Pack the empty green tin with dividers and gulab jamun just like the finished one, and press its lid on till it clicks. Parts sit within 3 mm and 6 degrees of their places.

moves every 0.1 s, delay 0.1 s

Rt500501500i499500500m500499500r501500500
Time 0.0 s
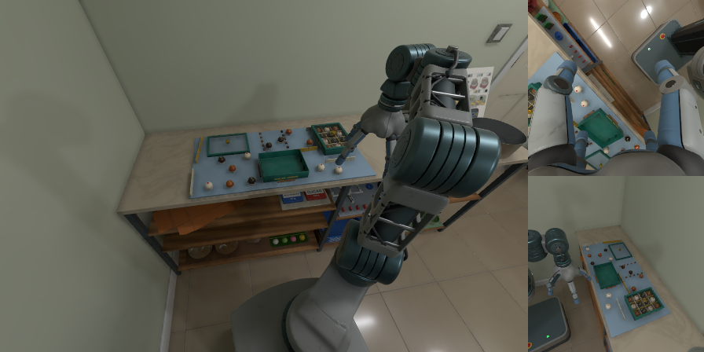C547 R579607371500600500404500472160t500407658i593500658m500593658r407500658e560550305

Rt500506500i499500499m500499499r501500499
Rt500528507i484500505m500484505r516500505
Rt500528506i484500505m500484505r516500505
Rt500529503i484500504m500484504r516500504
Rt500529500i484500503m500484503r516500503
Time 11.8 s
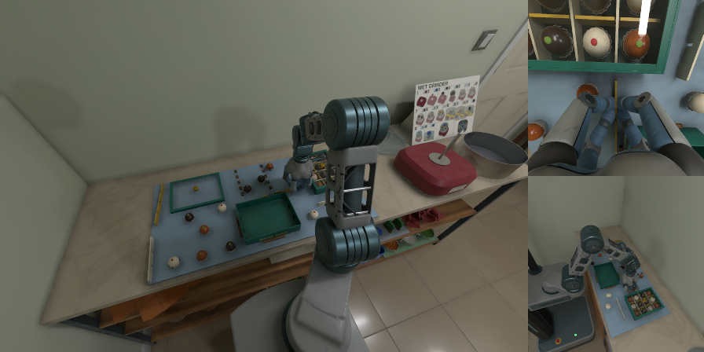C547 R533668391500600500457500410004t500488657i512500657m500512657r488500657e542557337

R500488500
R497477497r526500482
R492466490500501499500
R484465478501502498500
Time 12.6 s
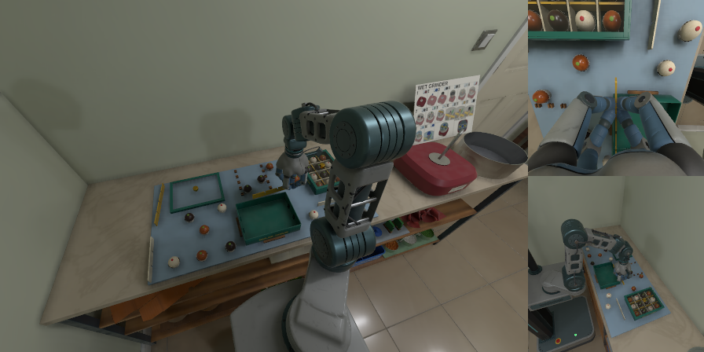C547 R523651378503600502454503411003t500489656i511500657m500511657r489500657e541551317

R480506472
R488508483
R495510493
R499508498
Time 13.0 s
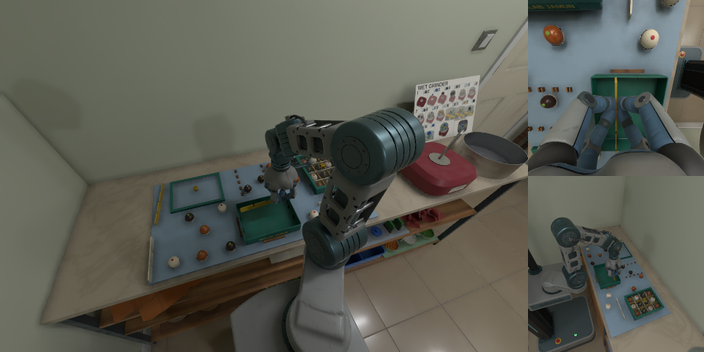C547 R515652366505600502452504412003t500489656i511500657m500511657r489500657e540550311

hold
R500500500
R500500500
hold
R500502500500500501500
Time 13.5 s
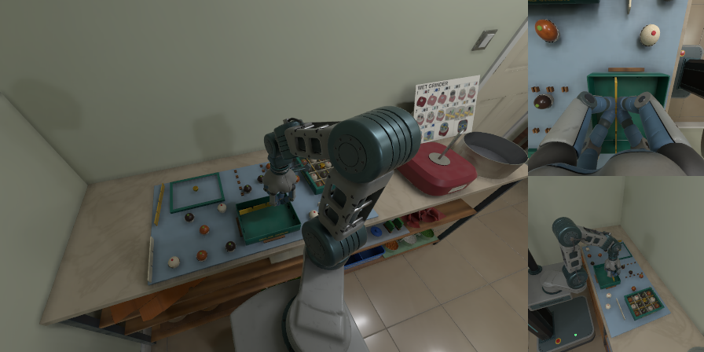C547 R514655365504600501453503412003t500489656i511500657m500511657r489500657e539550312

R499506501500499501500
R498508501500499501500t500516490
R498507500500499501500
R499507500
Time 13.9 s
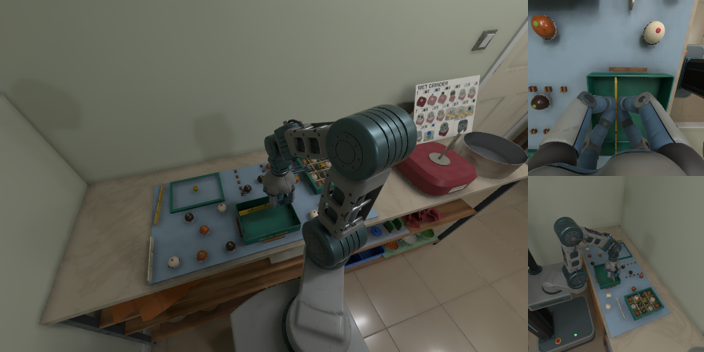C547 R513658365503600501453502412003t500489656i511500657m500511657r489500657e539550313

R500511501500500503500
R500513502499500504500
R501509501
R501505500500500501500
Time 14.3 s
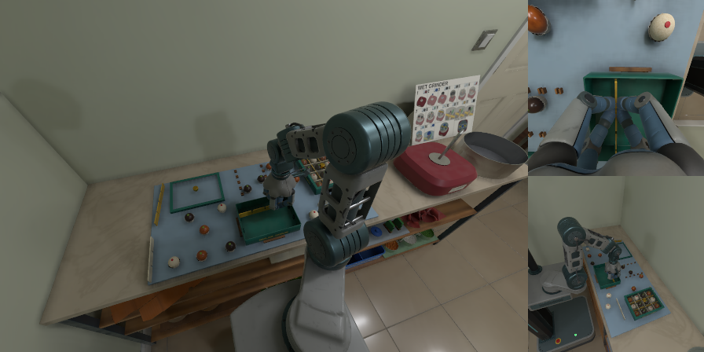C547 R513662366499600500454500411003t500489656i511500657m500511657r489500657e538551316

R501502498
R501500498
R501500498
hold
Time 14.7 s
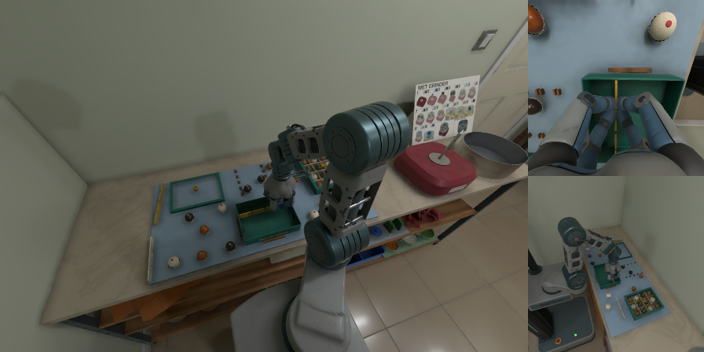C547 R513663365499600500454500411003t500489656i511500657m500511657r489500657e538551316

R500501500
R499501501
R499501502
R499501502
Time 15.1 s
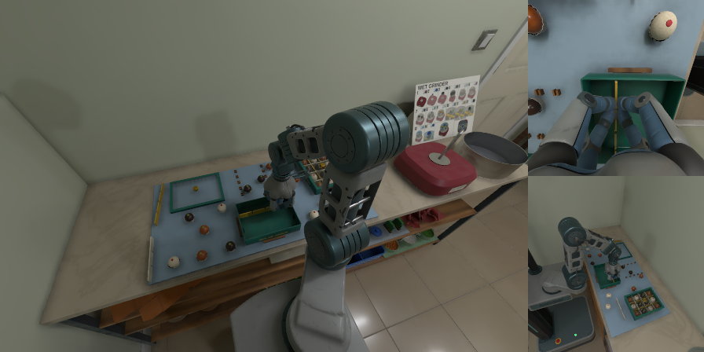C547 R513663365499600500453500411003t500489656i511500657m500511657r489500657e538551317

R500502501
hold
hold
R500500499
hold
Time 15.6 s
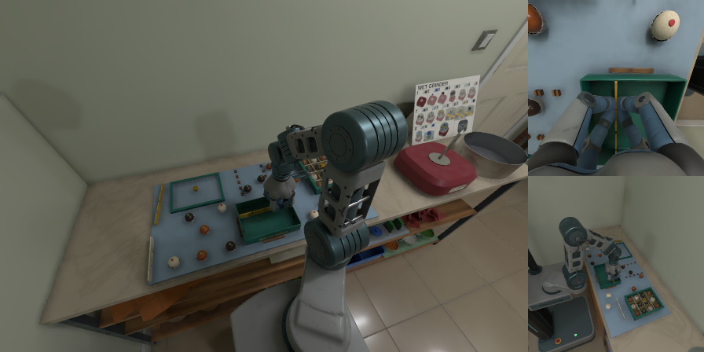C547 R513664366499600500454500411003t500489656i511500657m500511657r489500657e538551318

hold
R500504500
R500507501
R500507501t500515491
R500506500
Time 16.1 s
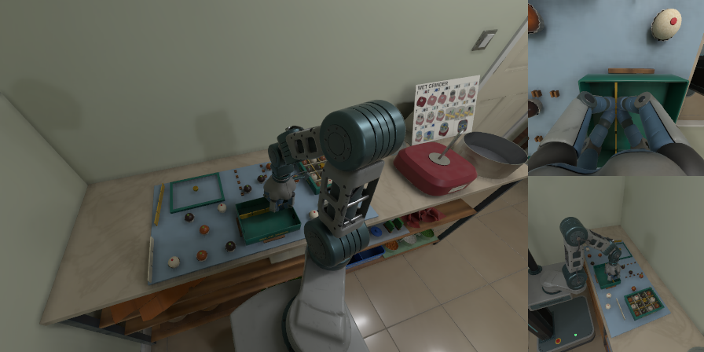C547 R513666366499600500454500411003t500489656i511500657m500511657r489500657e537551319

R500504500
R500503500
hold
hold
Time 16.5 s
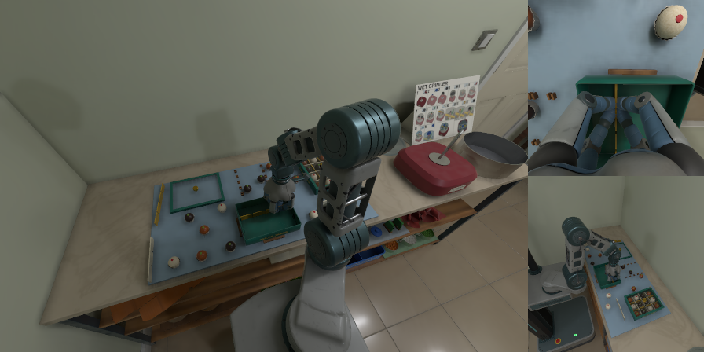C547 R513668366499600500454500411003t500489656i511500657m500511657r489500657e536551320

hold
Rt500508496i486500492m500486492r514500492
Rt500500501i501500500m500501500r501500500
Rt500498500i502500500m500502500r498500500
Rt500496500i504500500m500504500r496500500
Rt500492499i508500499m500508499r492500499
Rt500491500i509500500m500509500r491500500
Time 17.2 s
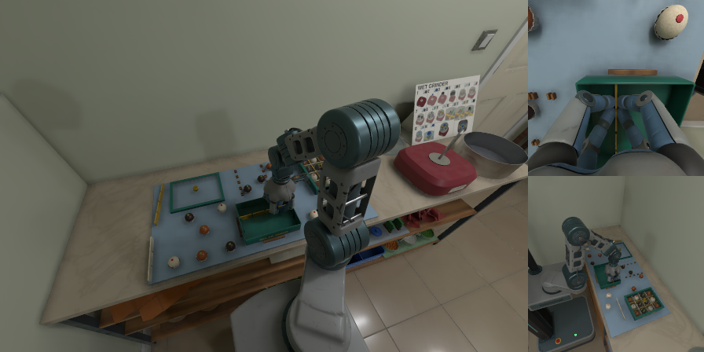C547 R513668366499600500454500411011t500485657i515500657m500515657r485500657e536551320

Rt500495500i506500500m500506500
Rt500498501i502500501r497500501
R500495500t500500501
R500487500
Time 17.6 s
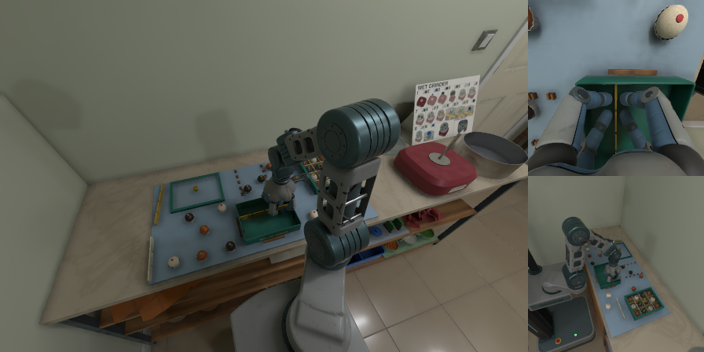C547 R513667366499600500454500411025t500478657i522500657m500522657r478500657e536551320

R494480500500501500500
R484476500500504500500
R467480501499509500500
R451489501499516500500
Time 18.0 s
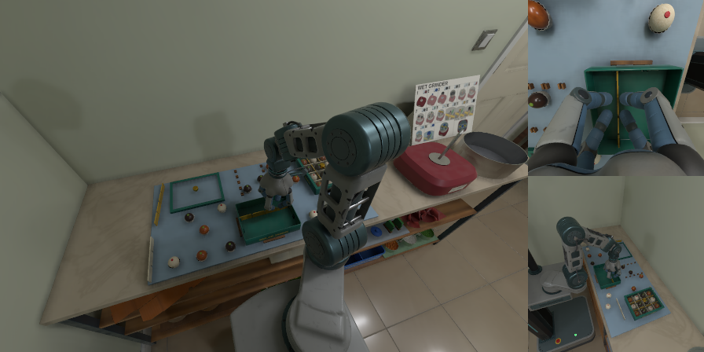C547 R508659366499600500450500414025t500478658i522500658m500522657r478500658e538550315

R441497501499521500500
R438500501500524500500
R439500500500527500500
R439500500500530500500
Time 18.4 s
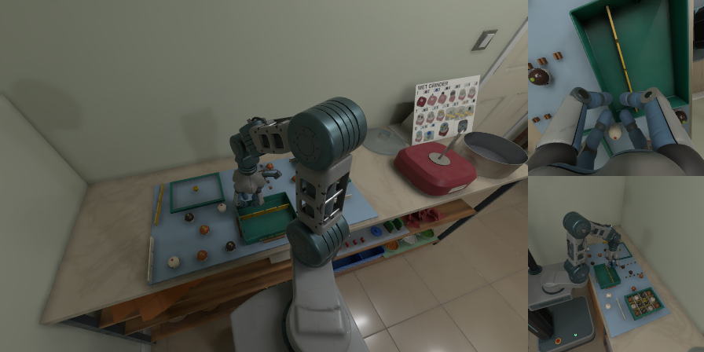C547 R483657366499600500425499434025t500478657i522500658m500522657r478500658e524551320

R439500500500531500500
R439500501500532500500
R440500501500533500500
R440500501500533501500
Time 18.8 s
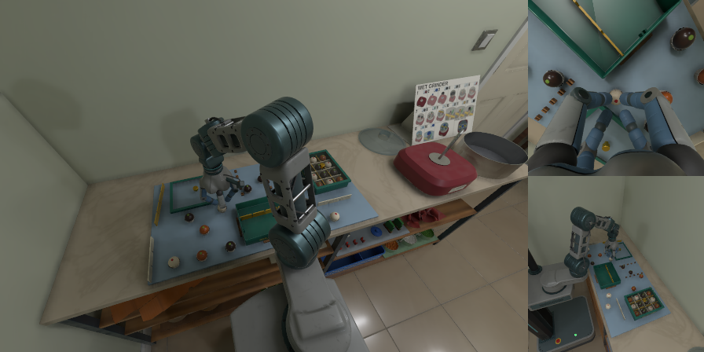C547 R457657367500600500403500475025t500478657i522500658m500522657r478500658e505554325

R439500501500532501500
R439500501501531500500
R439501500501530500500
R439500500501528501500
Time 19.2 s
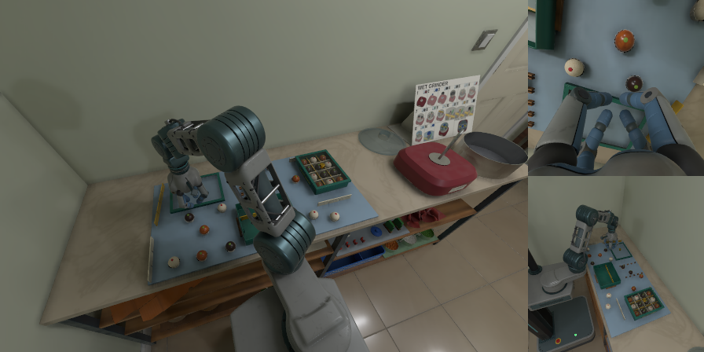C547 R431657367500600500402500522025t500478657i522500658m500522657r478500658e485559328

R441501501500525501500
R444502501500521501500
R452504501501516501500
R463506501501511501500
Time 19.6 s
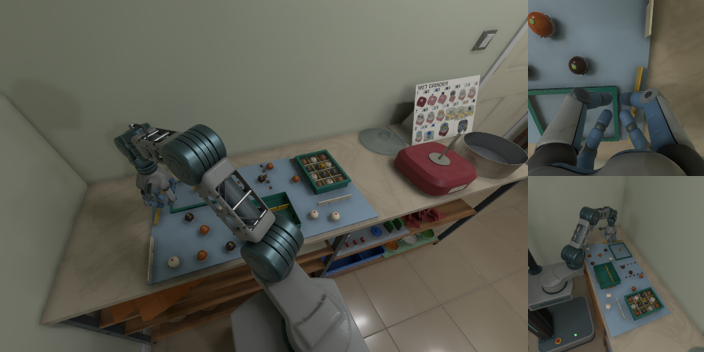C547 R406658367500600499416501554025t500478657i522500658m500522657r478500658e465570329

R476508501501506501500
R486509501
R493506501
R498503500
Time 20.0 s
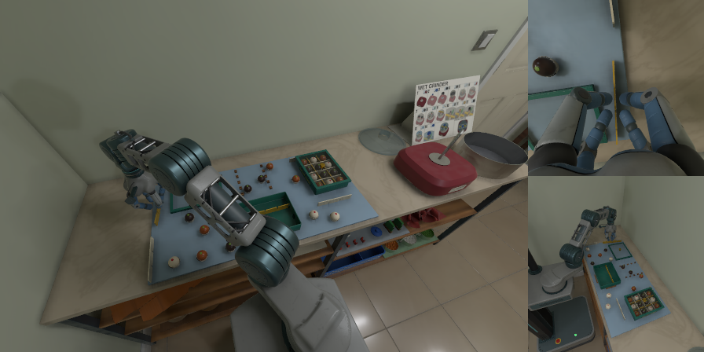C547 R396661368500600500420500561025t500478657i522500658m500522657r478500658e456579330

hold
R500499500500500500500
hold
R500500500
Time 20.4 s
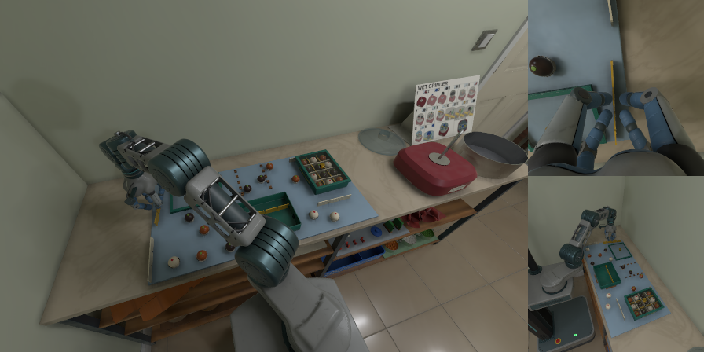C547 R396662368500600500420500561025t500478657i522500658m500522657r478500658e455579330

R502502500500499500500
R504506501500497500500
R504510501500496500500
R502512501
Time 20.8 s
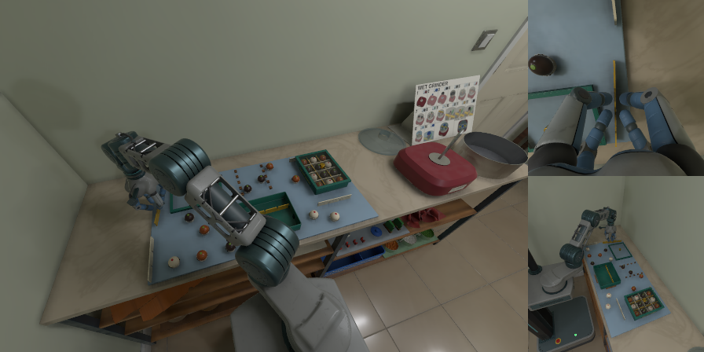C547 R397664368500600500419500558025t500478657i522500658m500522657r478500658e455579330

R500511500
R501509500
R501505500
hold
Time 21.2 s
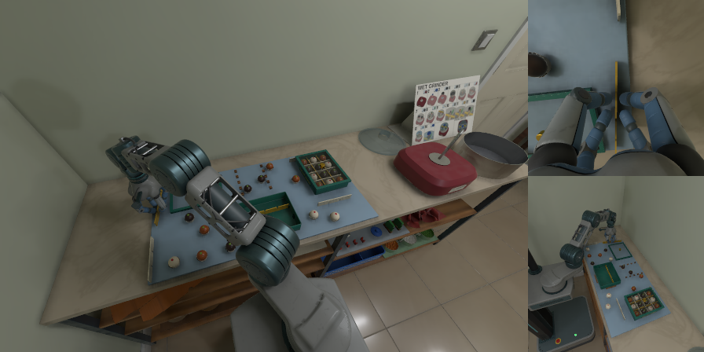C547 R397668368500600500418500557025t500478657i522500658m500522657r478500658e455580331

R500500500
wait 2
Rt500505500i495500500m500496501r505500500
hold
Rt500505500i495500500m500496500r506500500
Rt500505500i494500500m500494500r506500500
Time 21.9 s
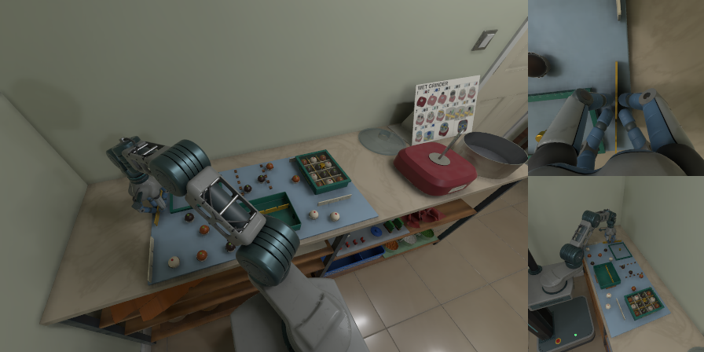C547 R397668368500600500418500557019t500482658i518500658m500520658r481500658e455580331

Rt500505500i495500500m500494500r506500500
Rt500505500i494500500m500495500r506500500
Rt500501500i499500500m500494500r501500500
Rt500505497i492500496m500493496r507500496
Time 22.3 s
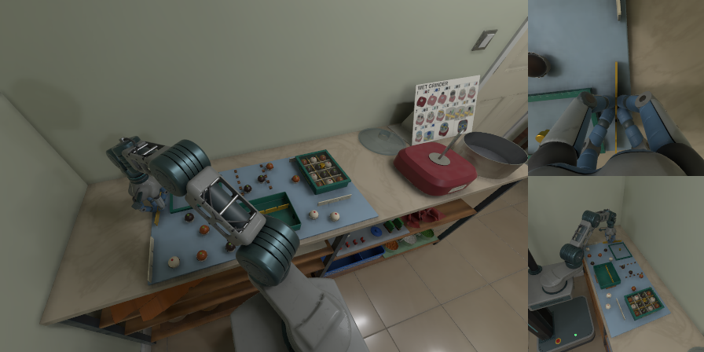C547 R397668368500600500418500557009t500487658i514500658m500515658r486500658e455580331

Rt500512492i481500488m500482489r519500488
Rt500519488i472500481m500474481r528500481
R500495500t500519488i471500480m500473481r529500480
R500487500500501500500t500518489i472500481r528500481
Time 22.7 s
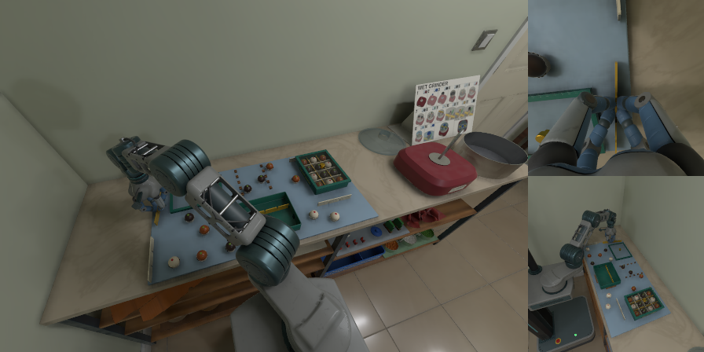C547 R397668368500600500418500557004t500489656i512500657m500512657r489500657e455580331

R506477499500504501500
R517467497500509501500
R533466494499514500500
R547476491499519500500
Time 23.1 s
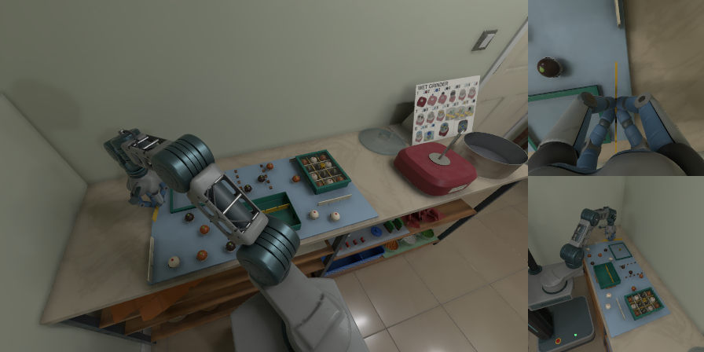C547 R401659367499600501422499563003t500489656i511500657m500511656r489500657e460574329

R556488489499522500500
R560495488499525500500
R561499488499527500500
R561500488499528500500
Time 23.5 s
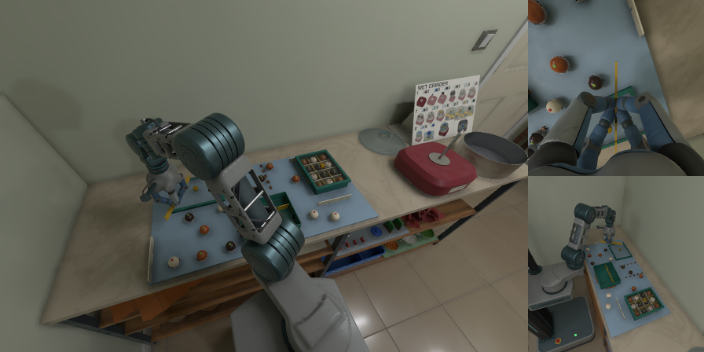C547 R423652363498600500446499584003t500489656i511500657m500511656r489500657e478559323

R561500488498528500500
R561500489498529500500
R561500489498529500500
R561500489498528500500
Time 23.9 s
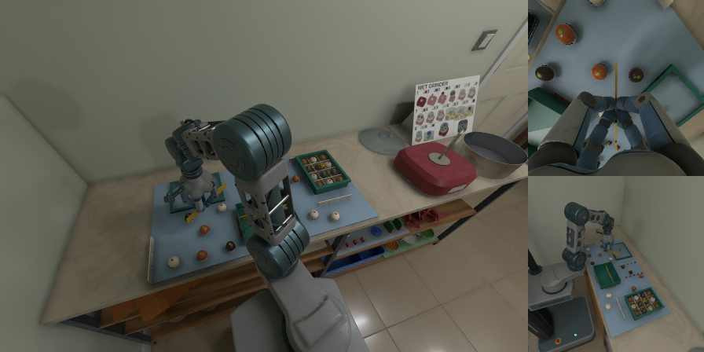C547 R446652358497600500480499598003t500489656i511500657m500511656r489500657e497552315

R561500489498526500500
R560500489498525500500
R553500490499520499500
R539500492499513499500e523503482
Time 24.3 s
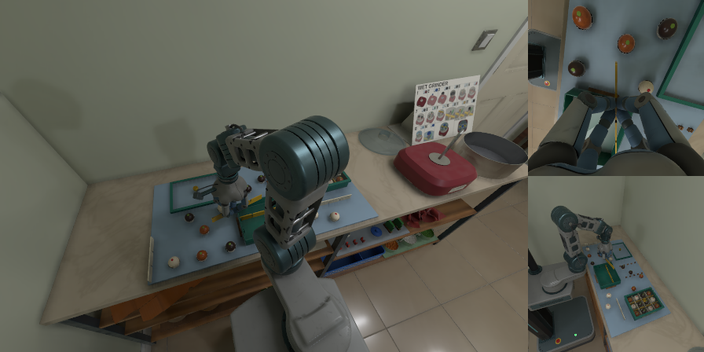C547 R475652353495600500525502597003t500489656i511500657m500511656r489500657e515550303

R528500495499509499500e525503493
R526500496499507499500e536502505
R527500496499506500500e544500511
R528501495499505500500e543499510
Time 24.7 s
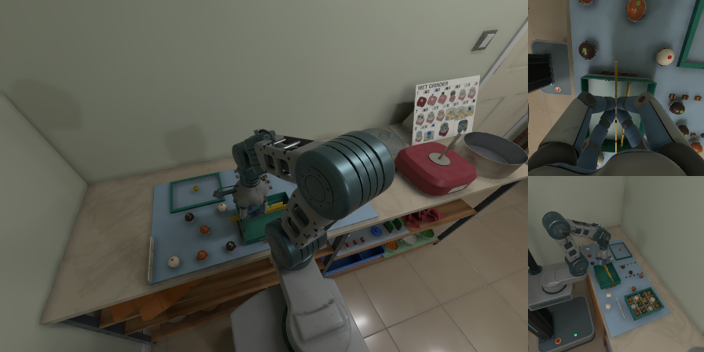C547 R490652350496600500541502591003t500489656i511500657m500511656r489500657e528552298

R523504495499504500500t500517490i472499481r527499481e533499508
R513507497e518499508
R504507499e506498508
R500504499
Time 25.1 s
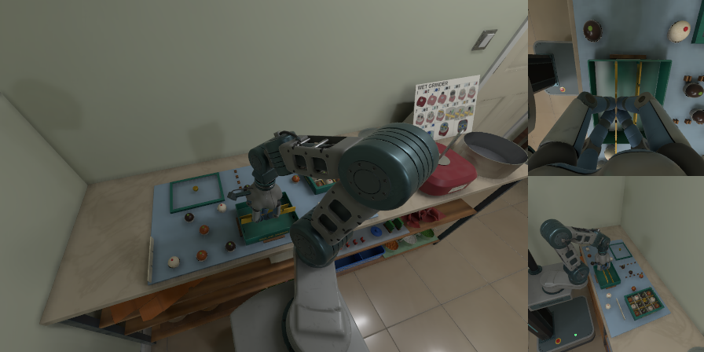C547 R499654348496600499546503589003t500489656i511500657m500511656r489500657e541551302

hold
R500500500
hold
hold
R500504501
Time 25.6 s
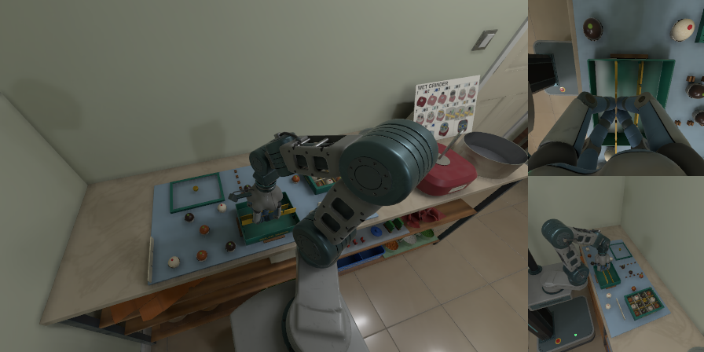C547 R499655348496600499546503589003t500489656i511500657m500511656r489500657e542551303

R500508502
R500508502500501501500e499499507
R501506501500501500500e501499507
R501508499501500498500e498499509
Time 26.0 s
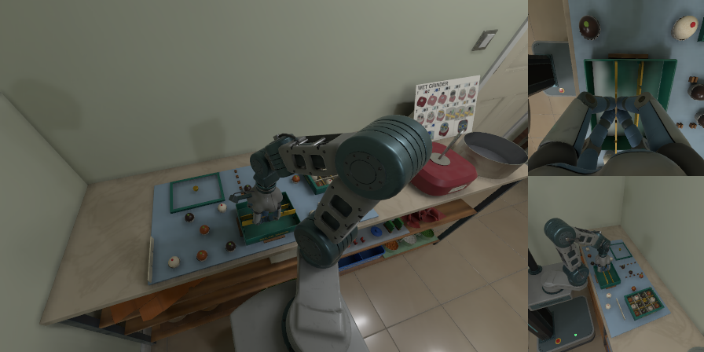C547 R499658348495600499547503588003t500489656i511500657m500511656r489500657e541550305

R500512498501500497500i472499480r527499481e494499511
R499511498501500497500i472499480r527499481e494499510
R499507499i472499480r527499481e496500507
R499503501i472499481r527499481e499500504
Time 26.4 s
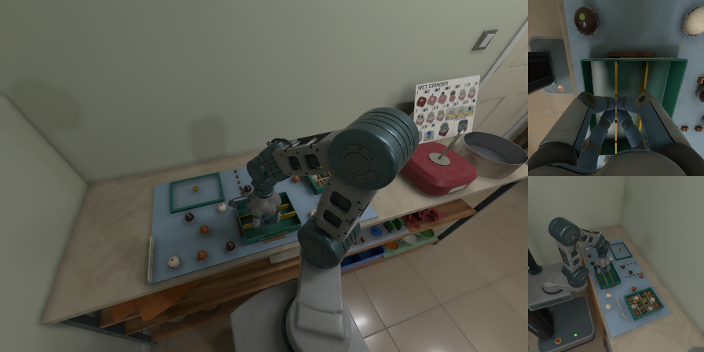C547 R499662348499600500547501589003t500489656i511500657m500511656r489500657e539550309

R500501502i472499481r527499481e500500503
R499501502i472499481r527499481e500500504
R499501502i472499481r527499482
R500500501i472498481r527498482
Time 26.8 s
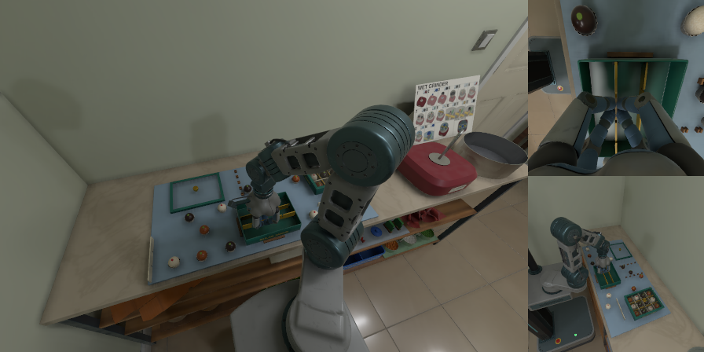C547 R499663348499600500547500589003t500489656i511500657m500511656r489500657e539550311

R500501499i472498481r527498482
R501501498i472498481r527498481
R501501498i472498481r527498481e504501502
R501501499i472498481r527498482e503501504
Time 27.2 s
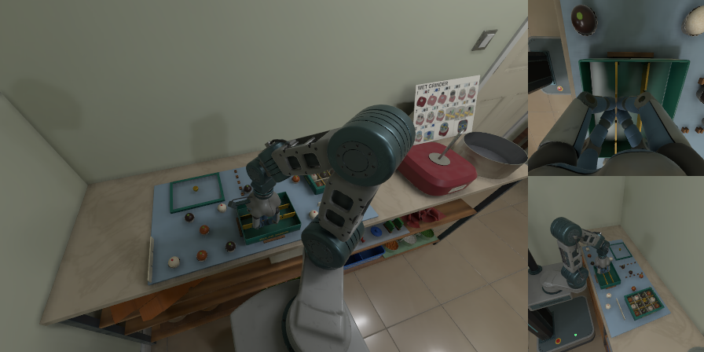C547 R499663348499600500547500588003t500489656i511500657m500511656r489500657e539550311

R501502500i472498481r527498482e501501503
Ri472498481r527498482
Ri472498481r527498482
Ri472498481r527498482
R499500500i472498481r527498482
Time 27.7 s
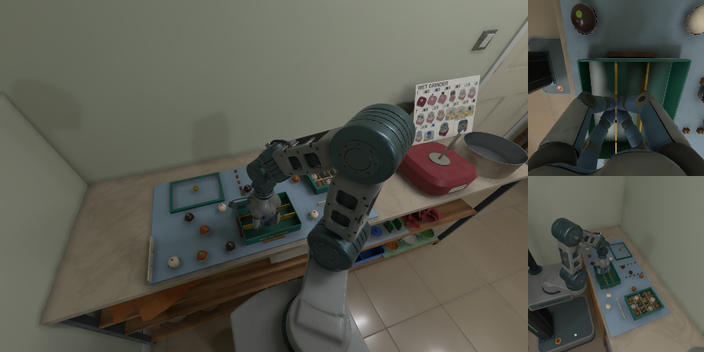C547 R499664348499600500547500588003t500489656i511500657m500511656r489500657e540550312

Ri472498481r527498482
Ri472498481r527498482
R500502500t500516491i472498481r527498482
R500505501i472498481r527498482
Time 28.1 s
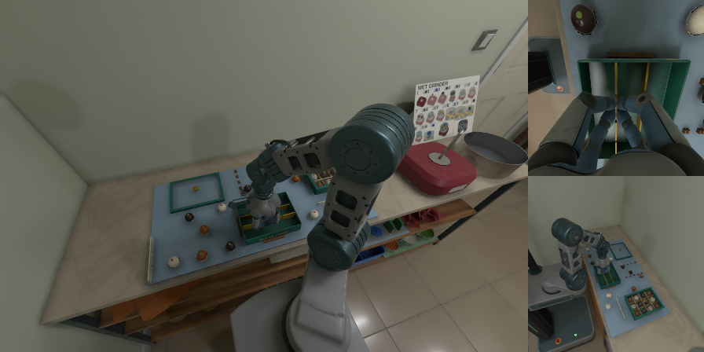C547 R499664348499600500547500589003t500489656i511500657m500511656r489500657e539550312

R500507501i472498481r527498482
R500507501i472498481r527498481
R500505501i472498481r527498481
R500504500i472498480r527498481e501502504
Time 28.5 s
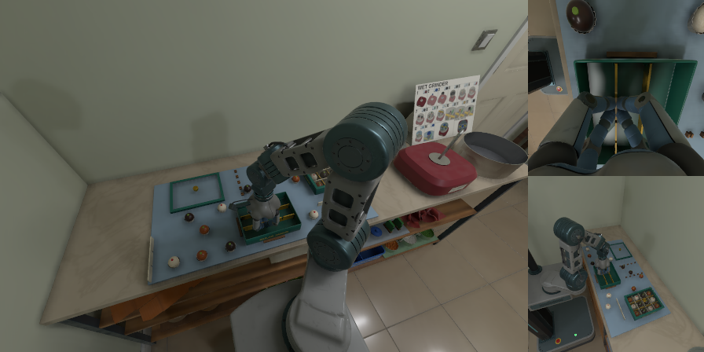C547 R499667348499600500547500589003t500489656i511500657m500511656r489500657e538551314

Ri472498480r527498481
Ri472498480r527498481
Ri472498481r527498482
Ri472498481r527498482
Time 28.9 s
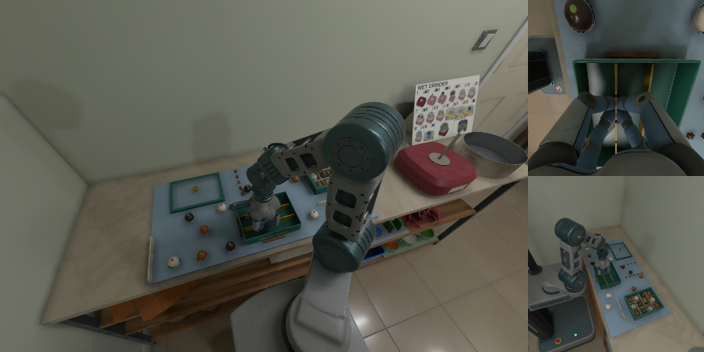C547 R499667348499600500546500589003t500489656i511500657m500511656r489500657e538551315

Ri472498480r527498481
Rt500508496i485499492m500486492r515499492
Rt500501500i500500501m500499500r500500501
Rt500498500i502500500m500502500r498500500
Rt500496499i504500499m500504499r496500499
Rt500492499i508500499m500508499r492500499
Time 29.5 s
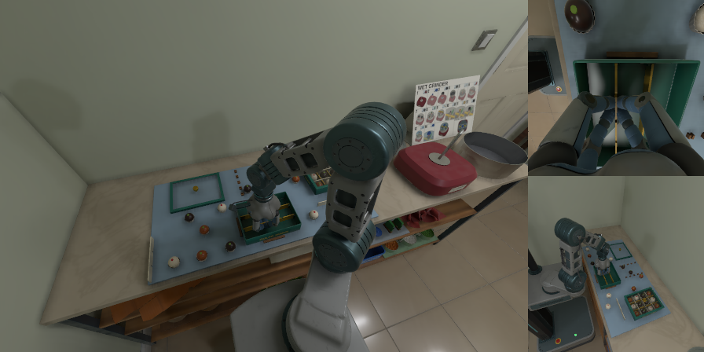C547 R499667348499600500546500589007t500487657i513500658m500513657r487500658e538551315

Rt500491501i509500500m500509500r491500500
Rt500494501i506500500m500506501
Rt500498501m500502501r497500501
R500496500
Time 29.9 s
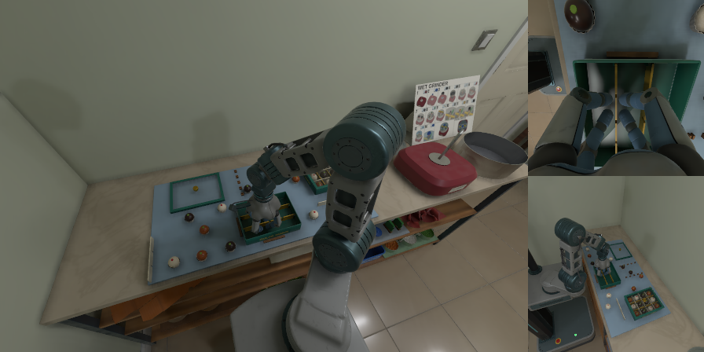C547 R499667348499600500546500589023t500479657i521500657m500521657r480500657e538551315

R500488500
R496480499500499500500r501500500
R488475496500496500500
R474479492500491500500
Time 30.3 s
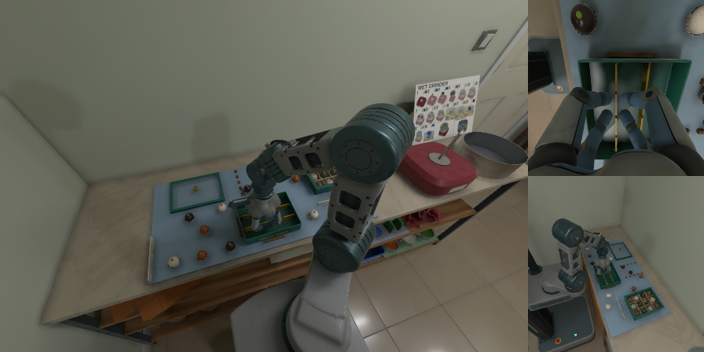C547 R498663348499600500546500589025t500478657i522500657m500522657r478500658e541551312

R457489486500484499500
R447497483500478499500
R444500482500474500500
R445500481500471500500
